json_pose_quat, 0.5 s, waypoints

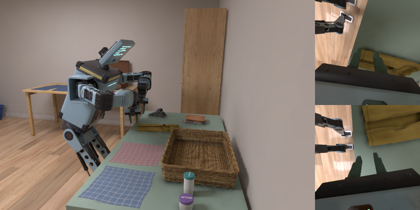R 365 -128 90, 0 29 -96, 98 19 6, 32. L 362 97 94, -1 -22 -98, 99 16 -4, 32. Base. Camera 785 -1638 622, -16 95 -25, 99 17 1
{"right": {"position": [0.365, -0.128, 0.090], "rotation": [0.092, -0.627, -0.765, -0.116], "gripper": 0.032}, "left": {"position": [0.362, 0.097, 0.094], "rotation": [0.068, 0.641, 0.760, -0.085], "gripper": 0.032}, "base": [0.000, 0.000, 0.000]}

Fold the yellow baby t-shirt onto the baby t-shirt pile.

{"right": {"position": [0.365, -0.123, 0.087], "rotation": [0.092, -0.648, -0.749, -0.107]}, "left": {"position": [0.352, 0.089, 0.087], "rotation": [0.068, 0.654, 0.749, -0.085]}}
